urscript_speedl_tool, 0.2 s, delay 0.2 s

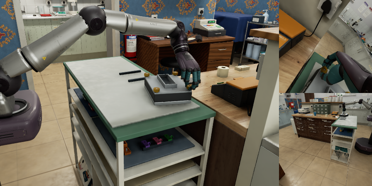R 210 351 897, 0 100 1, 40 0 -92, 19, tips 15 30 124, 24 64 125, 6 64 125, -10 43 56, -22 41 51. Base. Camera 1294, 1 40 92, 100 -2 0

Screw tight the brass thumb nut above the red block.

speedl(in_tool([-0.003, 0.000, -0.003, 0.01, 0.00, -1.95]), a=5)
rq_move(180)
set_thumb([0.000, -0.007, 0.000])
set_index([0.000, 0.000, 0.000])
set_middle([0.000, 0.000, 0.000])
set_ring([0.000, -0.006, 0.008])
set_little([0.000, 0.000, 0.000])
set_base([0.000, 0.000, 0.00])
